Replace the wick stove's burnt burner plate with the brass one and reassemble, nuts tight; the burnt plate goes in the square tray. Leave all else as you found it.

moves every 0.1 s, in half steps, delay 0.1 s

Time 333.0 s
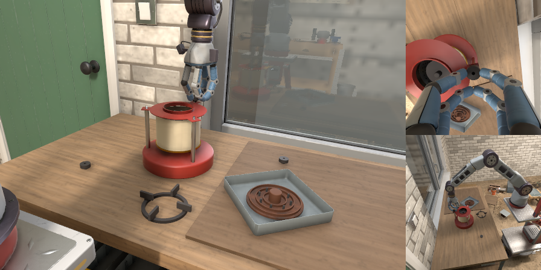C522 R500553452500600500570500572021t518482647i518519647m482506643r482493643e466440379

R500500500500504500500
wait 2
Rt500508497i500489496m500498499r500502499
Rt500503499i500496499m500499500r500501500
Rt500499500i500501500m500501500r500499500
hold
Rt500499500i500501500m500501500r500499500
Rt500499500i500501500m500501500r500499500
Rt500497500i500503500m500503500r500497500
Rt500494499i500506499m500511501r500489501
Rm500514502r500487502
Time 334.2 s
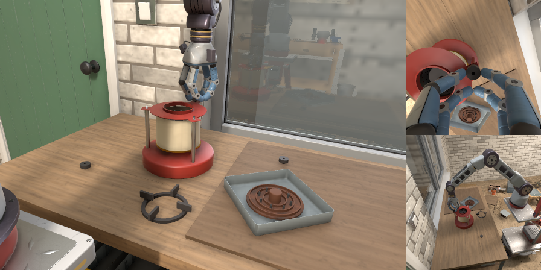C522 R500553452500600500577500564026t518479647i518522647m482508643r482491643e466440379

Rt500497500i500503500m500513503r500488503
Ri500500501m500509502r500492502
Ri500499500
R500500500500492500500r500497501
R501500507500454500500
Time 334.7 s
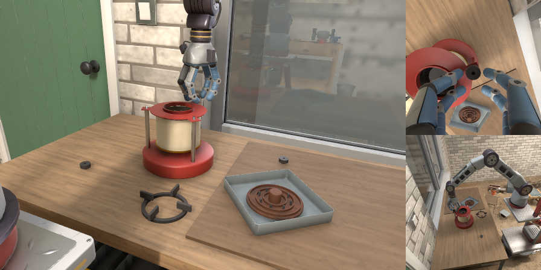C522 R500553452500600500577500564035t518474647i518526647m482523646r482477646e466440379

R501500517500412500500
R498500520500390500500
R494500515500384500500
R492500509500384500500
R489502506500384500500t500503500i500499500m500499501r500502500
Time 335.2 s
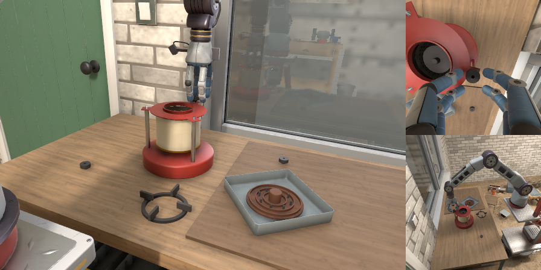C522 R499553455500600500512500599035t518474647i518525646m482524646r482475647e466442381

R490500500500384500500t500506500i500495500m500496501r500505500
R490500498502386499500r500505500
R495498497502386499500t500506500i500495500m500495500r500505500
R497500500499384498500t500505500i500495500m500494500r500505500
R500500500499384498500t500501500i500498500m500498500r500501500
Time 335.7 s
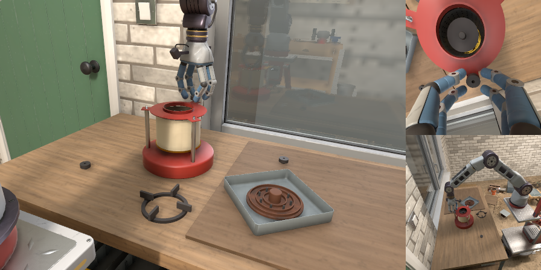C522 R497553455500600500420500559024t518481647i518521646m482521647r482480647e464441381

R500500500500386500500t500505498i500494498m500493498r500506498
R502500499500386500500t500502500i500499500m500498500r500502500
R500500500500384500500t500505500i500496500m500495500r500505500
R500500500500384500500m500496501
R500498500500402500500t500505500i500496500m500495500r500504500
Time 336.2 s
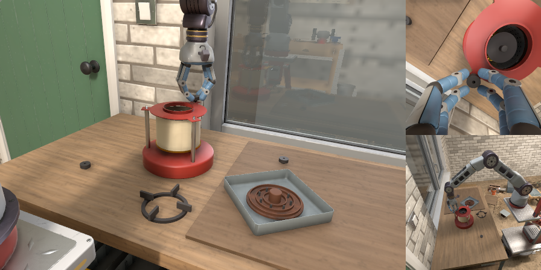C522 R497553455500600500409500459014t518486647i518516646m482515647r482485646e465441381

R500500500500482500500t500505500i500496500m500494500r500505500
R500500500500568500500t500505500i500496500m500494499
R500500500500612500500t500503500i500496501m500494500r500505500
R500500500500622500500t500500499i500496500m500500499r500505500
R500500500500624500500i500495500r500505500
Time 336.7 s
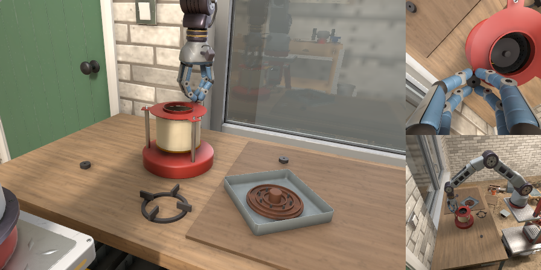C522 R497553455500600500407500464003t518492647i518511646m482508647r482491647e465441381

R500500500500624500500i500495500
R500500500500622500500t500504499i500497498m500494498r500503498
R500500500500622500500t500508498i500492496m500488496r500507496
R500502500500622500500t500511496i500488493m500484494r500512493
R500500500501622502500t500509496
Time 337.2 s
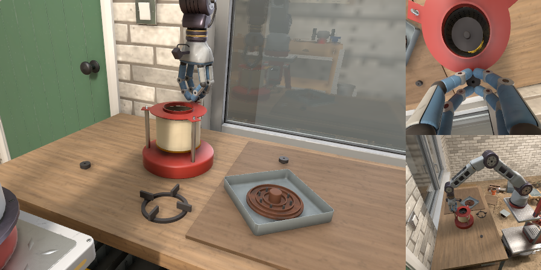C522 R497553455500600500427500569000t518492646i518507646m482508646r482494646e464441381

R501500502501622502500i500489495m500486494
R500500500500624500500
R500500500500624500500
R500500500501622502500
R500500500501622502500
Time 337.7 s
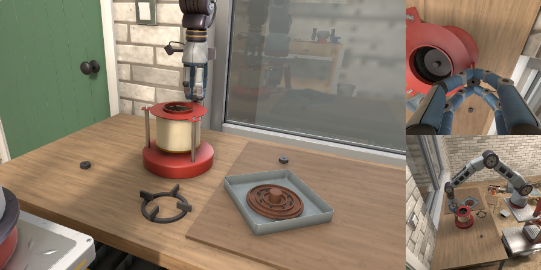C522 R497553455500600500530500595000t519494646i518506645m482506646r482495646e464441381

R500500500500622500500
R500500500500622500500
R500500500501622502500
R500500500501624502500
R501500502500624500500
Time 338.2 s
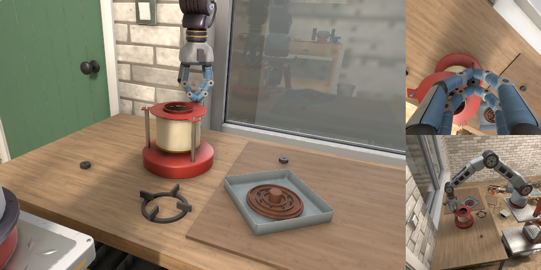C522 R497554455500600500599500514000t519494646i518506645m482506646r482495646e464441381

R501500502498622501500
R500500500500622500500
R500500500500622500500
R500500500500622500500t500505498i500493497m500491496r500508497
R501500502500624500500t500501499i500499499m500498499r500501499
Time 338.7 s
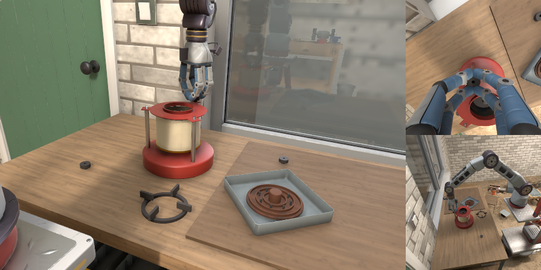C522 R497554455500600500556500417000t519494646i518506645m482506646r482495646e464441381

R501500502500606500500t500497501i500504501m500503501r500496501
R500500500500522500500t500494500i500507501m500506500r500493500
R500500500500434500500t500492501i500509501m500508500r500491501
R500500500500388500500t500493500i500510501m500509500r500490500
R500500500500378500500i500505500m500506500r500494500
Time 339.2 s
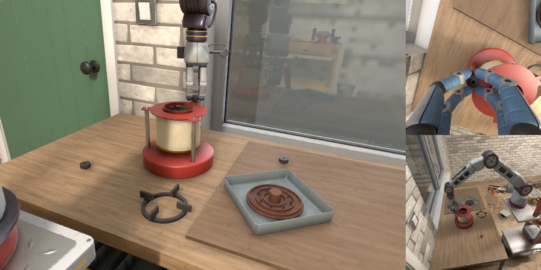C522 R497553455500600500516500401007t519488646i518512646m482511646r482489646e464441381

R500500500500378500500m500502500r500498500
R500500500502378499500
R500500500502378499500
R500500500500376500500
R500500500500376500500
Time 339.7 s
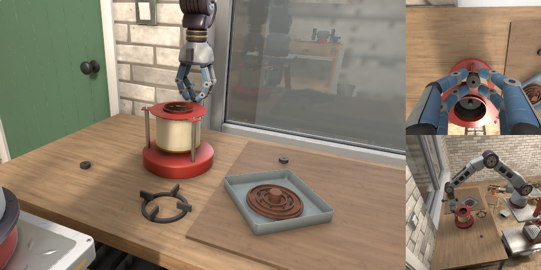C522 R497553455500600500596500472016t519484646i518516646m482516646r482484646e464441381

R500500500500378500500
R500500500500378500500
R500502500499378498500
R500500500500378500500
R500500500500378500500
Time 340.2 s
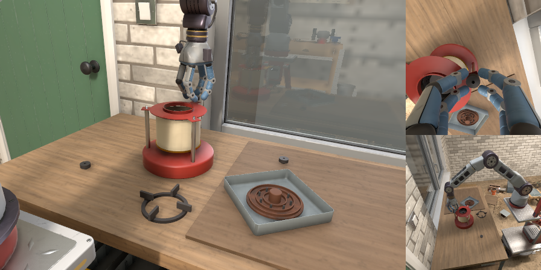C522 R497554455500600500567500574016t519484646i518516646m482516646r482484646e464441381

R500500500500378500500
R500500500500378500500
R500500500500378500500
R500500500502378499500
R500500500502378499500
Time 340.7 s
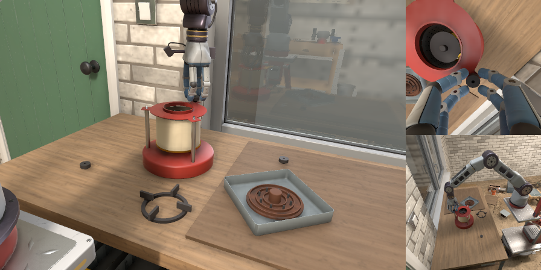C522 R497554455500600500462500593016t519484646i518516646m482516646r482484646e465441381

R500500500499378498500
R500500500499378498500
R500500500500376500500t500501500i500499500m500499500r500501500
R500500500500378500500t500505500i500496500m500496500r500505500
R500500500500378500500
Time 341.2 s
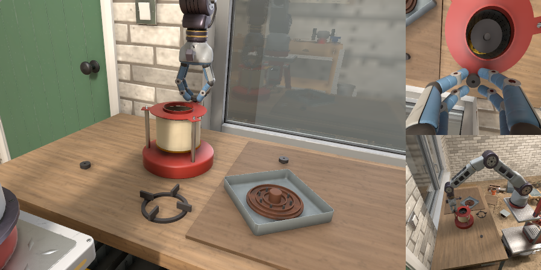C522 R497553455500600500400500506016t519484646i518516646m482516646r482484646e465441381

R500500500500378500500t500505500i500495500m500496500r500505500
R500500500502386499500t500505500i500495500m500495500r500505500
R500500500502428499500i500495500r500505500
R500500500500472500500t499505500i500495500m500495500r500505500
Ri500495500m500495500r500505500
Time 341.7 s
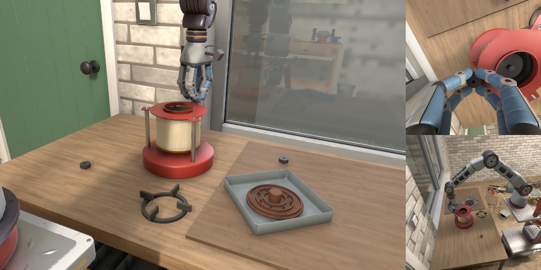C522 R497554455500600500439500421002t519492647i518510647m482510646r482491647e464441381

R500500500t500503500i500495500m500495500
R500500500500508500500t500504499i500494498m500495498r500506498
R500500500500550500500t500508497i500489495m500489495r500511495
R500500500500596500500i500488495r500512495
R500500500500618500500t500508496i500489495
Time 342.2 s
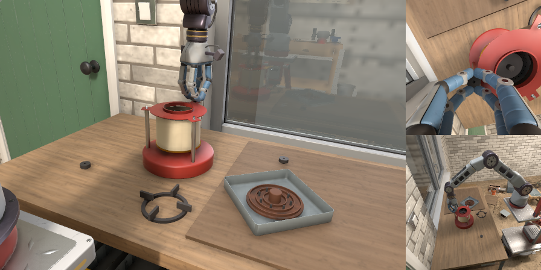C522 R497554455500600500430500429000t519494647i518507647m482507647r482494647e465441381

R500500500500622500500t500509496i500488495m500489495r500511495
R500500500500622500500m500489495
R500500500500622500500t499509496i500487494m500487494r500512494
R500498500500622500500t499508497i500489495m500489495r500510495
R500498500501622502500t499507497i500490495
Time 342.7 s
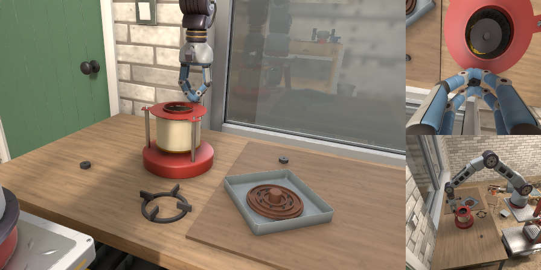C522 R497554455501600500405500530000t519497646i518504646m482505646r482498646e464441381

R500500500501624502500t499506497i500491496m500491496r500508496
R500500500501624502500t499505497i500493496m500493497r500506497
R500498500498622501500i500492496m500492496
R500498500498622501500t499507497i500490496m500490496r500509496
R501500502500622500500t499508497i500489495m500488495r500510495
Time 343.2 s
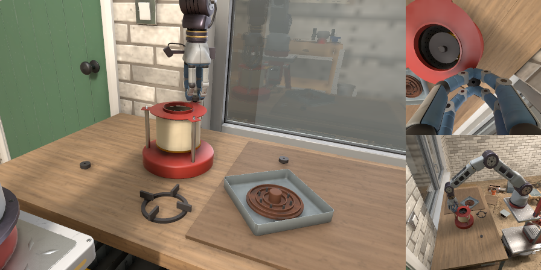C522 R497554455500600500486500599000t519496646i518504646m482505646r482498646e465441381

R500500500500622500500m500489495
R500500500501622502500t499506497i500493496m500493497r500507497
R500500500501624502500t499504498i500495498m500495498r500505498
R500500500500624500500
R500500500500622500500t499505498i500492497m500492497r500507497
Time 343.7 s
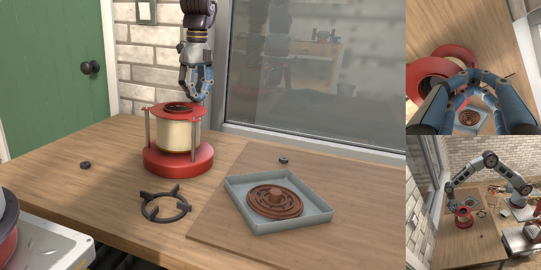C522 R497554455499600500583500556000t519496647i518504646m482505646r482497646e465441381

R500500500500622500500i500493497m500493497r500506497
R501500502500622500500
R501500502500622500500t499504498i500495498m500494498r500505498
R500500500500622500500
R500500500500624500500
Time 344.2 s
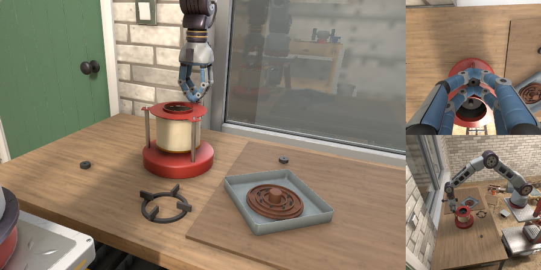C522 R497554455500600500586500450000t519496647i518504647m482505647r482497646e465441381

R501500502500624500500i500495497m500494497r500505498
R501500502500622500500t499500499i500499498m500498498r500501499
R501500502500606500500t499493499i500506499m500506499r500493499
R500500500500524500500t499489500i500511500m500510500r500488500
R500500500500434500500t499489500i500511500m500511500r500487500
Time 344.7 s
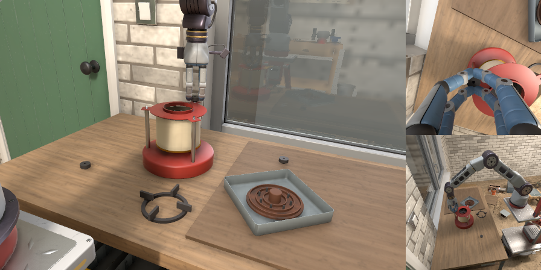C522 R497554455500600500496500400000t519494646i518506646m482506646r482496646e465441381

R500500500500386500500i500510501m500510501r500488501
R500500500502378499500i500504500m500504500r500495500
R500500500502378499500t501500500
R500500500500378500500t500501500i500499500m500499500r500501500
R500500500500376500500
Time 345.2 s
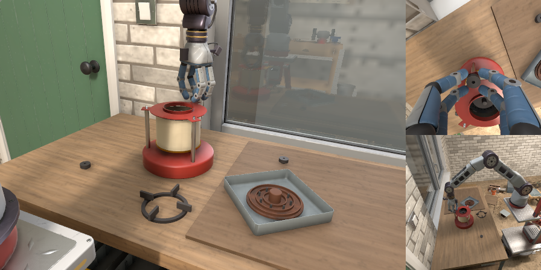C522 R497554455500600500574500433018t518483646i518517646m482517646r482483646e464441381

R500500500500378500500
R500500500499378498500
R500500500499378498500
R500500500500378500500
R500500500500378500500
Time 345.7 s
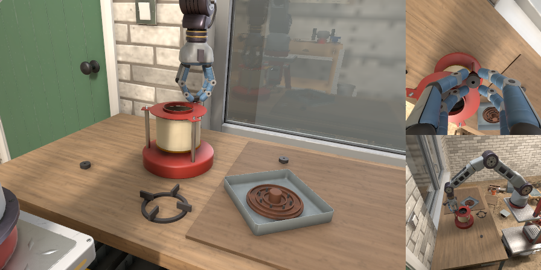C522 R497554455500600500593500538016t518484646i518516646m482516647r482484646e464441381

R500500500500378500500
R500500500500378500500
R500500500500378500500
R500500500500376500500
R500500500500376500500
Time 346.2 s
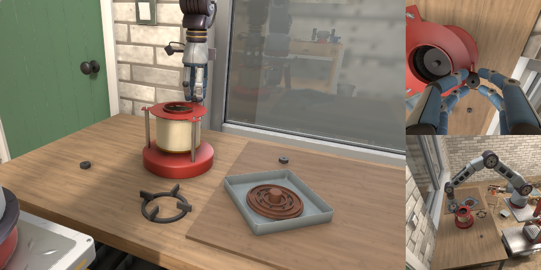C522 R497554455500600500506500600016t518484646i518516646m482516647r482484646e464441381

R500500500500378500500
R500500500500378500500
R500500500500378500500
R500500500500378500500
R500500500500378497500t500501500i500499500m500498500
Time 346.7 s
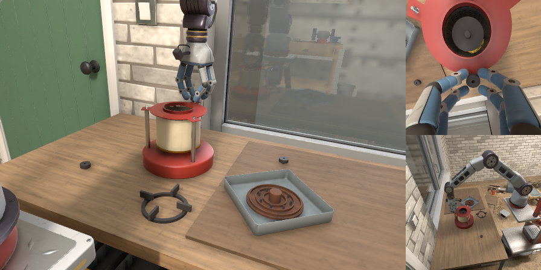C522 R497554455500600500413500549016t518484646i518516646m482516647r482484646e465441381

R500500500500378497500t500504500i500496500m500495500r500504500
R500500500500378500500t500504500
R500500500500378500500t500504500i500496500m500495500
R500500500500394500500t500504500i500495500m500495500r500504500
R500500500500476500500t500504500m500495500r500504500
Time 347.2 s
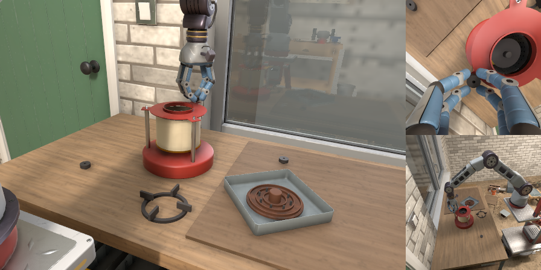C522 R497554455500600500418500443008t518488646i518513646m482512647r482487646e465441381

R500500500500566500500t500504500i500495500m500495500
R500500500500614500500t500505500i500495500m500495500r500504500
R500500500500622500500t500499500i500495500m500499499r500504500
R500500500500622500500t500499500m500500499r500505500
R500500500500622500500t500502499i500498499m500497499r500501500
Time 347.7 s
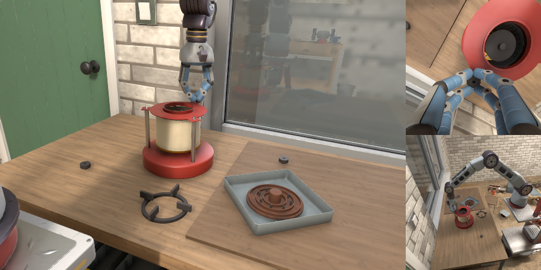C522 R497554455500600500401500486000t518492647i518508647m482508648r482491647e464441381

R500500500501624502500t500507498i500495498m500490497r500504498
R500502500501624502500t500511496i500491495m500485494r500509495
R501500502500622500500t500511495i500487493m500484493r500513493
R501500502498622501500i500486493r500512494
R500500500500622500500
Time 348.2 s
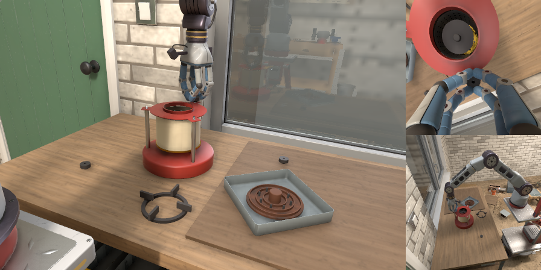C522 R497554455500600500444500583000t519494647i518506646m482505647r482493646e464441381

R500500500500622500500
R500500500501622502500
R500500500501624502500
R500500500500624500500
R500500500500622500500
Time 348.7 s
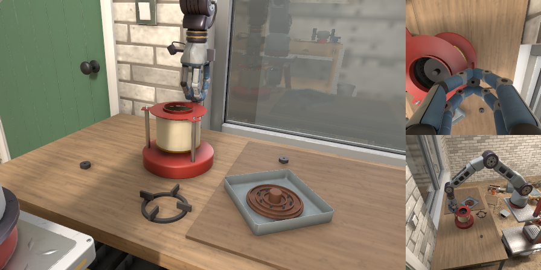C522 R497554455500600500551500586000t519494646i518505646m482505646r482493646e465441381

R500500500500622500500
R500500500500622500500
R500500500500622500500
R500500500501624502500
R500500500501624502500
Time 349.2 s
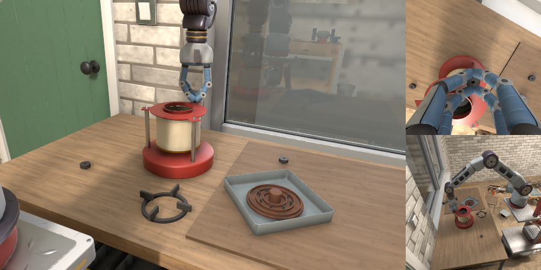C522 R497554455500600500600500492000t519494646i518505646m482505646r482493646e465442381

R498500501500622500500
R498500501500622500500
R501500502500622500500i500487494
R501500502500622500500t500505497i500493496m500492496r500506497
R501500502500614500500t500496500i500503499m500503499r500497500
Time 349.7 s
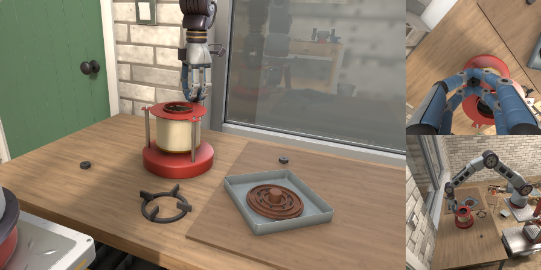C522 R497554455500600500536500407000t519494646i518505646m482505646r482494645e465441381

R500498500500574500500t500491500i500510500m500510500r500491501
Rt500491501i500510501m500511500r500491501
R500500500500504500500i500511501m500510500r500491501
Ri500506501m500505501
Ri500502500m500501500r500498500
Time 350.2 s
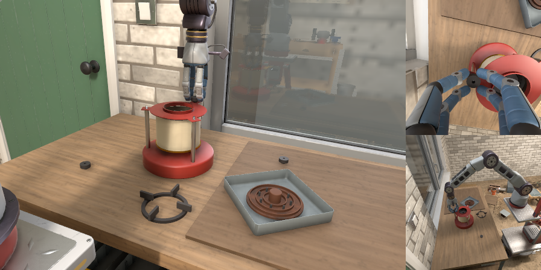C522 R497554455500600500482500402014t519485647i518515646m482515646r482485646e465441381

Ri500499500
R500500500500474500500r500501500
R500500500500426500500m500499500
R500500500500390500500
R500500500500380500500
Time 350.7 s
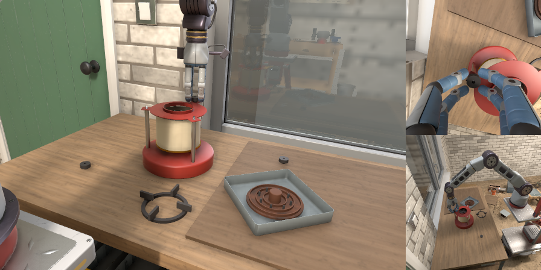C522 R497554455500600500506500400016t519484647i518516646m482517646r482484646e465441381

R500500500500378500500
R500500500500378500500
R500500500502378499500
R500500500502378499500
R500500500500378500500
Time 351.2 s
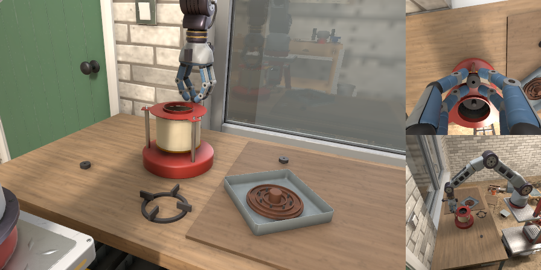C522 R497554455500600500592500461016t519484647i518516646m482516646r482484646e465441381

R500500500499378498500
R500500500500376500500
R500500500500376500500
R502500499500378500500
R500500500500378500500
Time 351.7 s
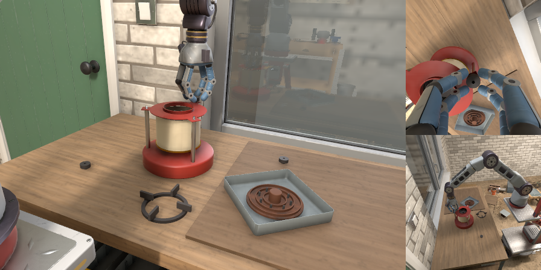C522 R497554455500600500575500567016t519484647i518516646m482516646r482484646e465441381

R500500500500378500500
R500500500500378500500
R500500500500378500500
R500500500502378499500
R500500500502378499500
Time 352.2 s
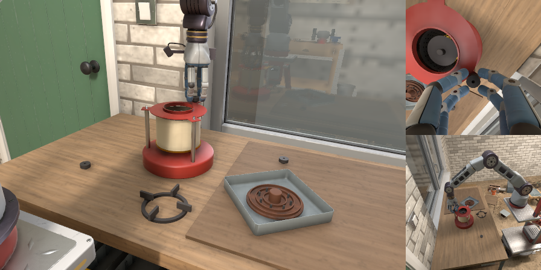C522 R497554455500600500473500596016t519484647i518516646m482516646r482484646e465442381

R500500500499378498500
R501500502499378498500
R500500500500378500500
R500500500500378500500t500505499i500497500m500497500r500503500
R500500500500378500500t500506499i500495500m500495500r500504500
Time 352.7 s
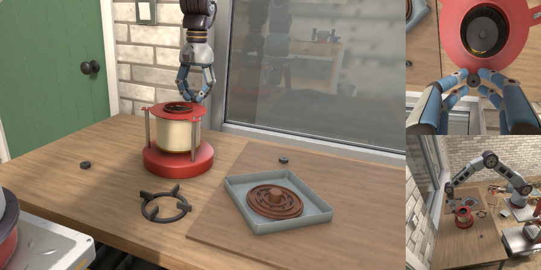C522 R497554455500600500402500517016t519484647i518516646m482516646r482484646e465442381

R500500500502376499500t500506500r500504500
R500500500502376499500t500504500i500495500m500495500r500505500
R500500500499432498500t500504500i500495500m500495500r500505500
R500500500500528500500t500505500i500495500m500495500r500505500
R500500500500596500500i500495500m500495500r500505500
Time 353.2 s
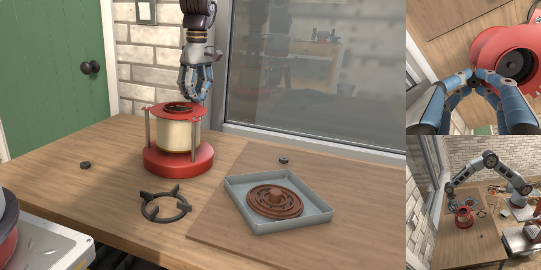C522 R497554455500600500431500428003t519492646i518510647m482510647r482490646e465441381

R500500500500620500500i500495500m500495500r500505500
R498500501500622500500t500503498i500496498m500494497r500504498
R500500500501622502500t500506496i500491495m500490495r500508496
R500502500501622502500t500510495i500487493m500486493r500511494
R500500500500622500500i500488494m500488494r500511494
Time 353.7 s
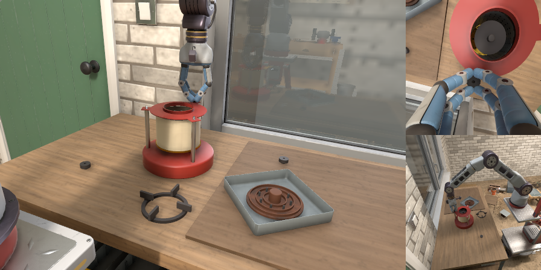C522 R497554455500600500402500519000t519493647i518507647m482507647r482494646e465441381

R500500500498622501500i500488494m500487494r500511495
R500500500501624502500t499509496
R500500500500624500500i500487494r500511495
R500498500500622500500
R501500502500622500500
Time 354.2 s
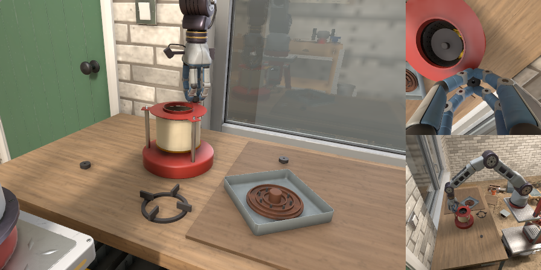C522 R497554455500600500475500597000t519495646i518506646m482506646r482495646e464441381

R500500500501622502500
R500500500501622502500
R500498500500624500500
R500500500500624500500
R500500500500622500500
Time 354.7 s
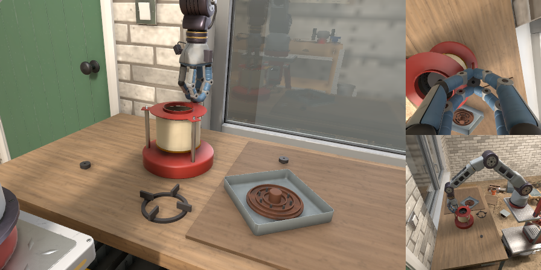C522 R497554455500600500576500565000t519494646i518506646m482506646r482494646e465441381

R500498500500622500500
R500500500500622500500
R500500500501622502500
R500500500501622502500
R501500502500624500500
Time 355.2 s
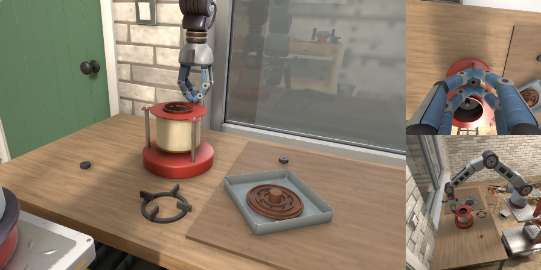C522 R497554455500600500591500459000t519494646i518506646m482506646r482495646e465441381

R501498502500624500500
R500498500500622500500t500504498i500494498m500494497r500505498
R500500500500622500500t500499500i500501500m500501500r500499500
R500500500500570500500t500496500i500504500m500504500r500495500
R500500500500476500500t500493500i500508500m500507500r500491501
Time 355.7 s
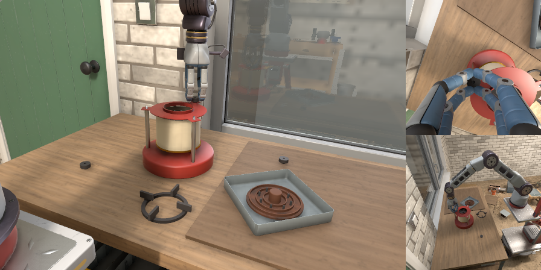C522 R497554455500600500503500400000t519494647i518506646m482507647r482494646e464441381

R500500500500408500500t500491500i500511500m500510500r500487501
R500500500500386500500i500511500r500489501
R500500500500382500500i500504500m500504500r500496500
R500500500500382500500r500501500
R500500500500382500500m500499500
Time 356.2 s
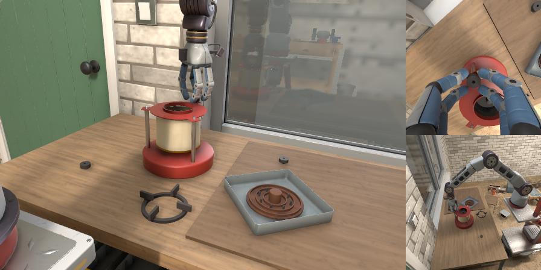C522 R497554455500600500564500423018t519484647i518518646m482517647r482482647e465441381

R500500500500382500500
R500500500500382500500
R500500500502382499500
R500500500502382499500
R500500500499382498500
